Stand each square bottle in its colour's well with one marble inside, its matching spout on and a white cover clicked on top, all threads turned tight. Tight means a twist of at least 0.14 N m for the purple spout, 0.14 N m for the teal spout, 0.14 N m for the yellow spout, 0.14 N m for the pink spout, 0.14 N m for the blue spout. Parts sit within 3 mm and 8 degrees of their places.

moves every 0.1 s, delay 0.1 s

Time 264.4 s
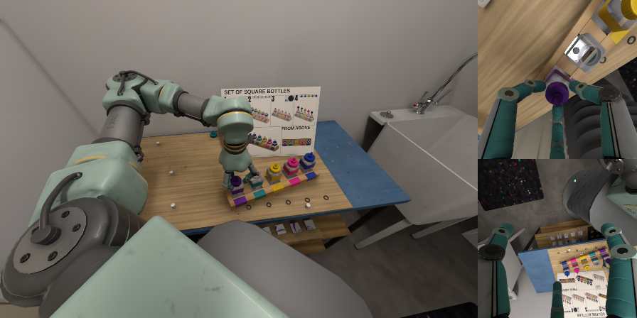C547 R583529251500600500416500554142t500418647i571541647m429541647e604481184 L499609328500600500598500518043t500530646i525485647m474486647e432547350 E532547

L499498499500424500500
L500498499500424500500
L500498499500424500500
L500499499500423500500
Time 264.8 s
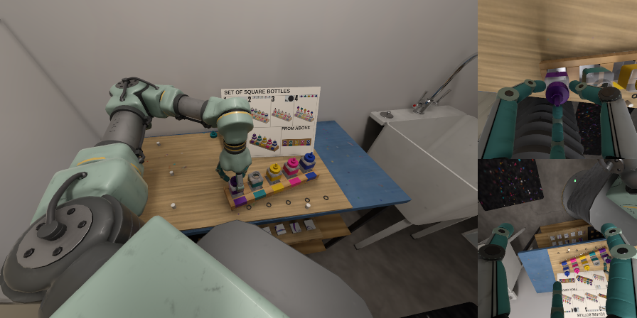C547 R583529251500600500416500554142t500418647i571541647m429541647e604481184 L498609328500600500563500578043t500530646i525485647m474486647e432551351 E532547

L500499499500423501500
L499499499500423501500
L500498499500424501500
L500498499501424500500
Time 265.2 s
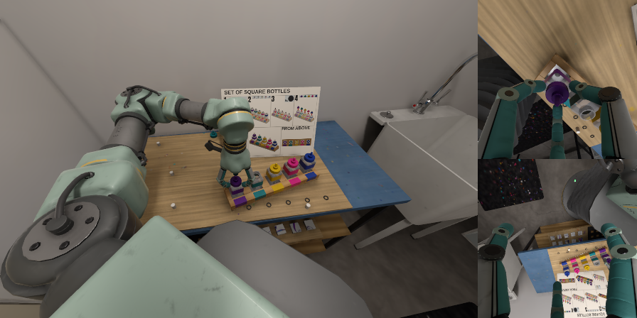C547 R583529251500600500416500554142t500418647i571541647m429541647e604481184 L498608328500600500476500597043t500530646i525485647m474486647e433558351 E532547

L500498499501424500500
L500499499501436500500
L499499499500457500500
hold
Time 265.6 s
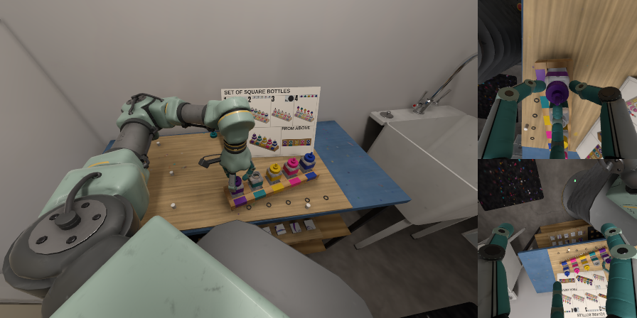C547 R583529251500600500416500554142t500418647i571541647m429541647e604481184 L499608328500600500419500559043t500530646i526485647m474486647e434562350 E532547

hold
hold
hold
hold
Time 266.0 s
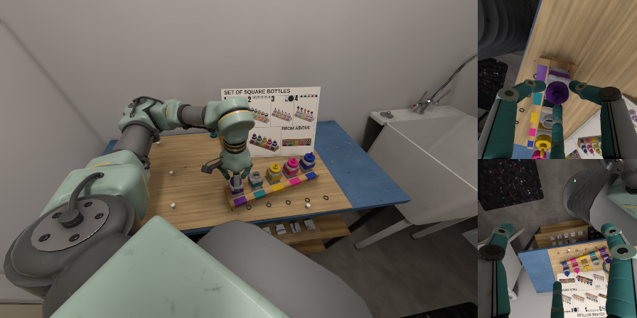C547 R583529251500600500416500554142t500418647i571541647m429541647e604481184 L498608328500600500410500543043t500530646i526485647m474486647e434563350 E532547

Lt500496500i496503500m505502500
L500499499500501500500
Lt500496500i496503500
L500499499500502500500t500501500i499500500m501500500
L500499499500503500500t500493497i490506495m510506495
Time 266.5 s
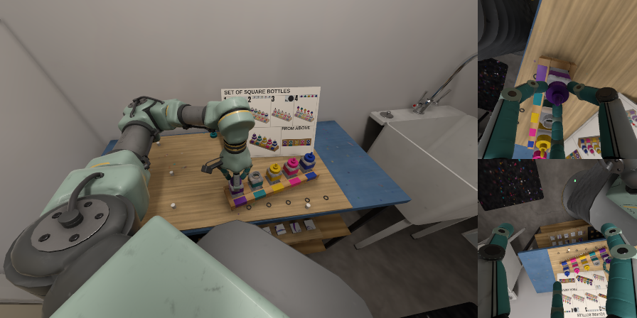C547 R583529251500600500416500554142t500418647i571541647m429541647e604481184 L498608328500600500410500543036t500526646i523487647m478487647e434563350 E532547

L500499499500506500500t500485494i480511490m520512490
L499500499500516500500t500479491i474515485m526515485
L499500499500531500500i476514486
L499500499500546500500m524513486
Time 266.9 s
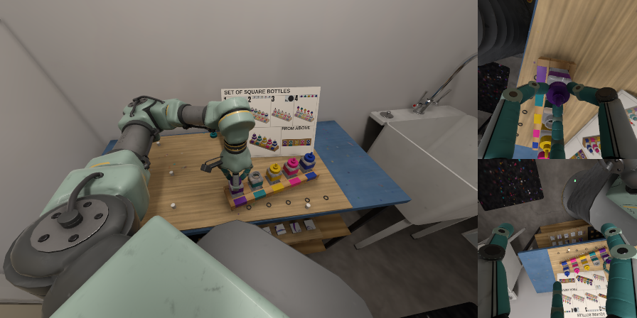C547 R583529251500600500416500554142t500418647i571541647m429541647e604481184 L498608328500600500414500551031t500525646i519488645m480489645e434563350 E532547

L499500499500555500500
L500500499500559499500
L500499499500560499500
L500499499500560500500
